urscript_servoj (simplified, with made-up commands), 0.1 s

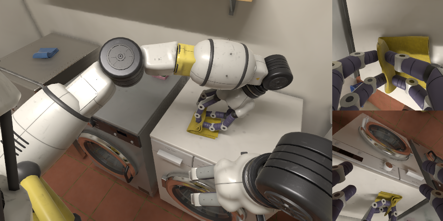R joints 115 38 -79 127 105 -84 -42, 500 -97 151, 25 24 -94, -70 71 0, 149, tips 29 -87 234, 29 87 235, -29 88 235, -29 -88 234. L joints 114 -2 -119 57 -64 114 -28, 748 145 58, -23 53 -82, 17 -80 -57, 8, tips 29 5 230, 29 -29 233, -29 -11 237, -29 22 231. Torso joints 440. Camera 230 -129 704, 49 48 -73, 67 -74 -4
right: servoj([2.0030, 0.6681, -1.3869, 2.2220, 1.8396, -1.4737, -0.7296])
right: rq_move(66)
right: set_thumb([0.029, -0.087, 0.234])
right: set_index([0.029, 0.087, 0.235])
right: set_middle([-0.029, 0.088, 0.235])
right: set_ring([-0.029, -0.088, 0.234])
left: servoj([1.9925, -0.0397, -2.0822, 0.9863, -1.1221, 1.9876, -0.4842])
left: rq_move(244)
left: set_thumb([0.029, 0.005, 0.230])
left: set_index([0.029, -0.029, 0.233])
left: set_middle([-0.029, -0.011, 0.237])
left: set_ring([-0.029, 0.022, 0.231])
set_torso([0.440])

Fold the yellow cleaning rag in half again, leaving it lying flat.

right: servoj([2.0018, 0.6695, -1.3866, 2.2227, 1.8387, -1.4721, -0.7302])
right: set_thumb([0.029, -0.088, 0.235])
right: set_index([0.029, 0.088, 0.235])
right: set_ring([-0.029, -0.087, 0.235])
left: servoj([1.9962, -0.0353, -2.0811, 0.9983, -1.1244, 1.9784, -0.4770])
left: rq_move(255)
left: set_thumb([0.029, -0.010, 0.223])
left: set_index([0.029, 0.000, 0.221])
left: set_middle([-0.029, 0.029, 0.215])
left: set_ring([-0.029, -0.005, 0.220])
